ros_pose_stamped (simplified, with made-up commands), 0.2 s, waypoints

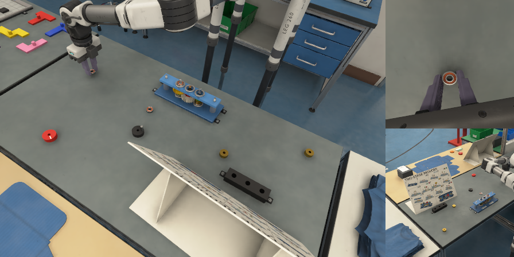R 656 -410 23, -1 -1 -100, -100 -2 1, 25. Base. Camera 1132 273 662, -56 -26 -79, -52 85 9
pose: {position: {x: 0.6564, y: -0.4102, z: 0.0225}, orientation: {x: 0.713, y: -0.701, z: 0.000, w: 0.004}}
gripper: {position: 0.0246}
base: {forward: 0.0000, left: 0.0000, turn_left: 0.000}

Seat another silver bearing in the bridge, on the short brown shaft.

pose: {position: {x: 0.6508, y: -0.3867, z: 0.0515}, orientation: {x: 0.713, y: -0.701, z: 0.001, w: 0.005}}
gripper: {position: 0.0000}
base: {forward: 0.0001, left: 0.0000, turn_left: 0.000}
